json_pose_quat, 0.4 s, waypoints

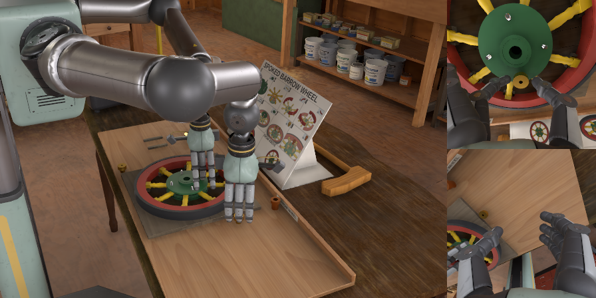R 407 -363 928, 0 0 -100, -49 -87 0, 64, tips 0 -42 145, 23 40 146, 0 40 146, -23 40 147. L 428 -49 837, 0 1 -100, 27 96 1, 36, tips 0 27 145, 23 -102 129, 0 -26 147, -23 -100 131. Base. Camera 20 -1168 1587, 34 80 -49, 92 -40 0
{"right": {"position": [0.407, -0.363, 0.928], "rotation": [0.001, -0.968, 0.253, -0.002], "gripper": 0.064, "thumb": [0.000, -0.042, 0.145], "index": [0.023, 0.040, 0.146], "middle": [0.000, 0.040, 0.146], "ring": [-0.023, 0.040, 0.147]}, "left": {"position": [0.428, -0.049, 0.837], "rotation": [0.000, 0.135, 0.991, 0.003], "gripper": 0.036, "thumb": [0.000, 0.027, 0.145], "index": [0.023, -0.102, 0.129], "middle": [0.000, -0.026, 0.147], "ring": [-0.023, -0.100, 0.131]}, "base": [0.000, 0.000, 0.000]}

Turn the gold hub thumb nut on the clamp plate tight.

{"right": {"thumb": [0.000, -0.043, 0.145], "index": [0.023, 0.039, 0.146], "middle": [0.000, 0.039, 0.146]}, "left": {"position": [0.405, -0.055, 0.839], "thumb": [0.000, 0.028, 0.145], "index": [0.023, -0.102, 0.130], "ring": [-0.023, -0.103, 0.129]}}
